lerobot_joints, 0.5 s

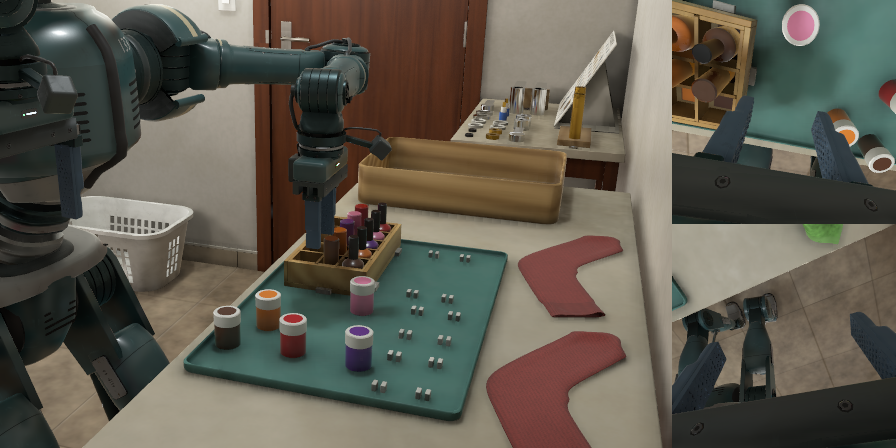R joints 118 76 -89 128 -67 107 -124, 310 -301 270, 0 0 -100, 0 -100 0, 110. L joints 84 49 -85 122 -93 93 83, 375 170 122, 0 0 -100, 17 -99 0, 52. Torso joints 383. Base. Camera 886 -786 520, -43 84 -33, 89 46 2
{"right_j1.pos": 117.7, "right_j2.pos": 76.0, "right_j3.pos": -89.4, "right_j4.pos": 127.9, "right_j5.pos": -67.1, "right_j6.pos": 107.1, "right_j7.pos": -124.5, "right_grip.pos": 100, "left_j1.pos": 83.9, "left_j2.pos": 48.9, "left_j3.pos": -84.8, "left_j4.pos": 122.0, "left_j5.pos": -92.9, "left_j6.pos": 92.9, "left_j7.pos": 82.5, "left_grip.pos": 48, "t1.pos": 382.9, "forward.pos": 0.0, "left.pos": 0.0, "turn_left.pos": 0.0}

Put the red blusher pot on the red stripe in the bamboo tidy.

{"right_j1.pos": 117.7, "right_j2.pos": 75.9, "right_j3.pos": -89.3, "right_j4.pos": 127.9, "right_j5.pos": -67.0, "right_j6.pos": 107.2, "right_j7.pos": -124.5, "right_grip.pos": 100, "left_j1.pos": 83.0, "left_j2.pos": 25.8, "left_j3.pos": -87.8, "left_j4.pos": 106.2, "left_j5.pos": -96.3, "left_j6.pos": 91.0, "left_j7.pos": 89.9, "left_grip.pos": 48, "t1.pos": 382.3, "forward.pos": 0.0, "left.pos": 0.0, "turn_left.pos": 0.0}
